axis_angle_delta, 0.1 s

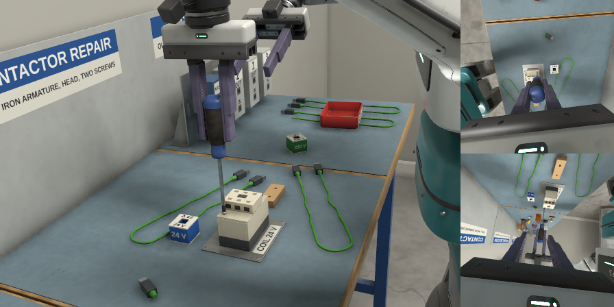R 431 -145 260, 17 89 -42, -98 19 0, 55. L 442 63 211, 0 0 -100, 100 -9 0, 29. Base. Camera 218 734 478, 27 -88 -40, -96 -26 -7

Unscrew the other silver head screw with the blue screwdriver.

right position: 0.0 0.0 0.0; rotation: -0.50 0.70 -0.51 0.1
left position: 0.0 0.0 0.6; rotation: 0.07 -0.01 -1.00 4.6; gripper: 0.0
